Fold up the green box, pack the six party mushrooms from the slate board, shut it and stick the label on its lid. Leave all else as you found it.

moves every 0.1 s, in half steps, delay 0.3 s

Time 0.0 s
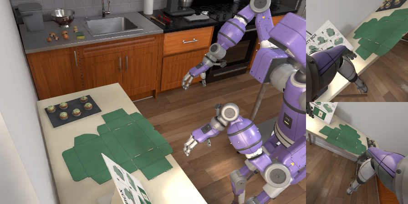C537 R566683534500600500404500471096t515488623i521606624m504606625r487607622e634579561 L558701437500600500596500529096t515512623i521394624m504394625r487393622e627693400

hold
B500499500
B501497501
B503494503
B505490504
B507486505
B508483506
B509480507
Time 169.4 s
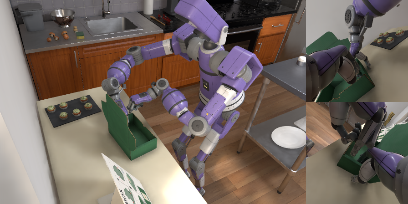C537 R468725500499600502554502416036t515521625i521571625m504572625r488573622e481665584 L479710506462591483583542538000t521456580i518453624m506456575r490460566e564697467

hold
hold
L507480492500502500500
R500496500 L517462481501504497500
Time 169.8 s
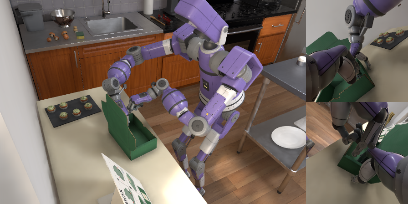C537 R469725500499600502554502416036t515521625i521571625m504572625r488573622e481665585 L479710506462591483583542538000t521456580i518452624m506456575r490460566e564697467

R500472500 L534460455503508492500e520480449
R500448500 L550470432505514487500e544476424
R499434498 L561474418506518484500e564472412
R499432503 L564476416504520485500e575468411
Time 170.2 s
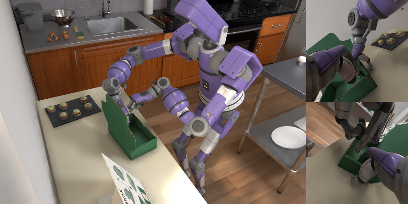C537 R469725500499600502554502416036t515521625i521571625m504572625r488573622e480665585 L481705503463591484584541536000t521456580i518452624m506456575r490460566e566695462

R491430513 L563476419503522488500e583460414
R482430528499502498500 L561480418503524488500e594452418
R475444541499512498500 L558482417504526489500e604442424
R475464550499522498500 L560484416502528490500e613432431
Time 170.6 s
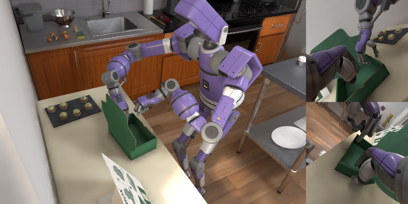C537 R468711500499600502554502416036t515521625i521571625m504572625r488573622e479658587 L494699487470595491591531526000t521456580i518452624m506456575r490460566e581688444

R476482556497530499500 L565488418500532491500e623422442
R480492556497534499500 L571488420501532493500e627412455
R480498556497536499500 L579488425501532493500
R480500556497536499500 L586488428501532493500
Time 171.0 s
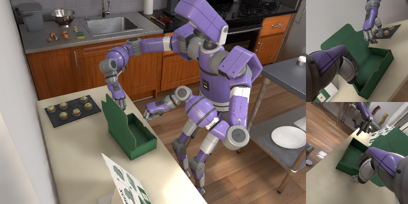C537 R464701509499600501545501411036t515521625i521571625m504572625r488573622e480654598 L507696470476597497597524508000t521456580i518452624m506456575r490460566e604675429

R479498554498538501500 L585486431501534493500
R479498554498536501500 L576488435501530493500
R479498554497536499500 L546492456501518497500
R478498557497538499500 L517498481501508497500
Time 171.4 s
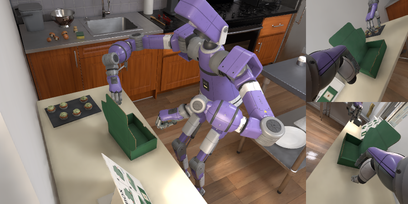C537 R459700521500600499520499402036t515521625i521571625m504572625r488573622e484652612 L523693455481598502597519485000t521456580i518452624m506456575r490460566e629655426

R479498554497538499500
R478498557497538499500
R481498553496536500500
R482496551496534500500
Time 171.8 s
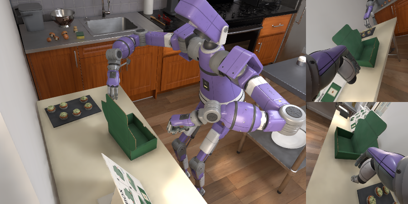C537 R455699532499600497494497400036t515521625i521571625m504572625r488573622e490650623 L532691448483598505595517474000t521456580i518452624m506456575r490460566e635648427

R489498534498522501500
R495500513
hold
hold
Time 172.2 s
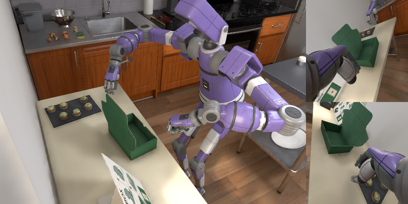C537 R451699542498600495469494405036t515521625i521571625m504572625r488573622e496646632 L532691448484599505595517474000t521456580i518452624m506456575r490460566e635648427

Ri500501500
Rt500497500i501506501m500502500r500499500
Rt500487502i501514502m500510502r500486493
Rt500476501i502525501m501522502r501470475
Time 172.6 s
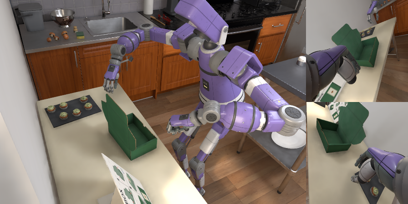C537 R451699543498600495468495405036t515521625i521572625m504572625r488573622e496646632 L531692448484599505595517474000t521456580i518452624m506456575r490460566e635648427

Rt501473499i502525499m502527501r502469455
Rt501479496m502523498r501484458
Ri501509497r501496474
Rr501501489
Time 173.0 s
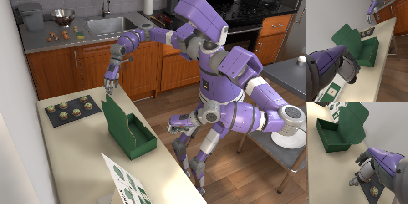C537 R451699543498600495468495405081t515499626i523597627m505593628r489543596e496646632 L531692448484599505595517474000t521456580i518452624m506456575r490460566e635648427

Rr500500494
Rm500501500
hold
hold
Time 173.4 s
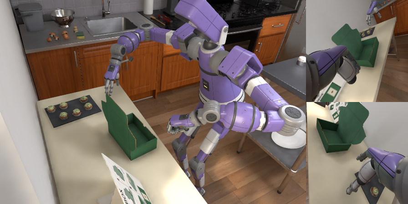C537 R451699543498600495468495405096t515488623i523602626m506606625r490540568e496646632 L531692448484599505595517474000t521456580i518452624m506456575r490460566e635648427

hold
Lt500500502
Lt499500513i499487504m500500510r500501504
Lt497515535i500468505m499492529r499501521
Lt495542542i502456502m498464546r498477548
Lt495553528i504460497m498442538r497442550
Lt497542508m499448519r498440531
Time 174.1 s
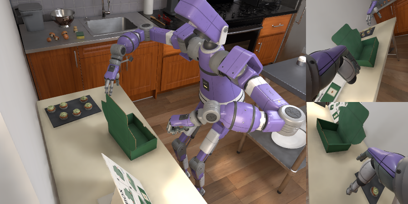C537 R451699543498600495468495405096t515487623i523602626m506606625r490540566e496646632 L531692448484599505595517474000t521455588i517444627m506457581r490461569e635648427

Li502485496m500473504
Lt500507498i501490497m500489500r500481498
hold
hold
